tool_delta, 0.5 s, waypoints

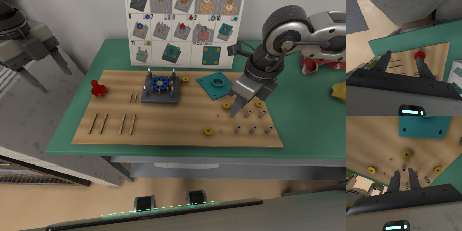R 187 330 253, 0 100 0, 75 0 66, 24. L -317 263 295, -1 100 0, 44 0 90, 67. Base. Head -6 56. Camera 390, 0 83 56, 100 0 0

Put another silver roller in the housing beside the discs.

R501499516500500501500 L500500500500500500499 B500500500
